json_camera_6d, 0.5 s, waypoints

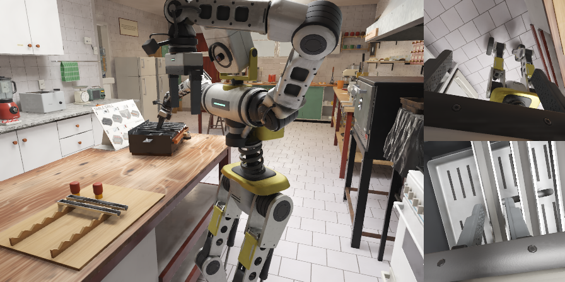R -326 -80 1733, -41 87 29, 12 -26 96, 30. L -66 -85 678, 1 96 27, -49 -23 84, 110. Base. Camera 527, -1 -96 -27
{"right": {"position": [-0.326, -0.080, 1.733], "rotation": [-0.904, -0.426, -0.004, 0.119, -0.261, 0.958], "gripper": 0.030}, "left": {"position": [-0.066, -0.085, 0.678], "rotation": [-0.870, 0.137, -0.473, -0.493, -0.230, 0.839], "gripper": 0.110}, "base": [0.000, 0.000, 0.000]}

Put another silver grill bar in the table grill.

{"right": {"position": [-0.339, -0.095, 1.627], "rotation": [-0.895, -0.305, -0.325, -0.254, -0.248, 0.935], "gripper": 0.030}, "left": {"position": [-0.065, -0.085, 0.677], "rotation": [-0.870, 0.137, -0.473, -0.493, -0.231, 0.839], "gripper": 0.110}, "base": [0.000, 0.000, 0.000]}
